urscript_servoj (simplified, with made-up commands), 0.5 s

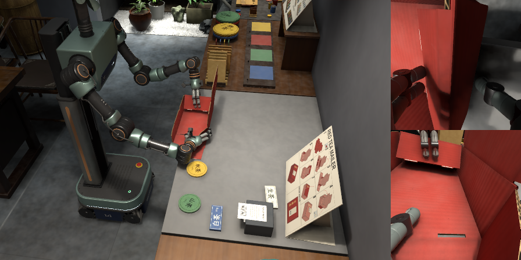R joints 32 10 47 87 -83 -25, 611 -106 827, 20 96 -22, 95 -14 26, 90, tips 0 -54 145, 12 53 147, -12 53 147. L joints 25 -3 91 22 -103 -80, 570 122 837, 18 -41 -89, 1 91 -41, 61, tips 0 33 145, 12 -44 146, -12 -48 147. Torso joints 667. Base. Camera 795 -1454 2054, -11 74 -67, 99 14 -1
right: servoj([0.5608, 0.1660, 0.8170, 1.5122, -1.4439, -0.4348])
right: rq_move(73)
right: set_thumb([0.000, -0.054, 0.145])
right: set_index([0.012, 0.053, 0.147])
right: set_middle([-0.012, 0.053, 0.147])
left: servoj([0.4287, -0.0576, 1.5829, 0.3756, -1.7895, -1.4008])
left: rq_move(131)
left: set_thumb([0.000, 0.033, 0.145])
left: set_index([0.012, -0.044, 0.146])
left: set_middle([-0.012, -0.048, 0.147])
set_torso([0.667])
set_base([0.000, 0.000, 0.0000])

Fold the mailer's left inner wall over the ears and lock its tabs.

right: servoj([0.5425, 0.1628, 0.8084, 1.4924, -1.4123, -0.5110])
right: rq_move(60)
right: set_thumb([0.000, -0.063, 0.145])
right: set_index([0.012, 0.048, 0.147])
left: servoj([0.5416, -0.1391, 1.4217, 0.1554, -1.8376, -1.5117])
left: rq_move(245)
left: set_thumb([0.000, -0.005, 0.132])
left: set_index([0.012, -0.006, 0.140])
left: set_middle([-0.012, -0.011, 0.141])
set_torso([0.665])
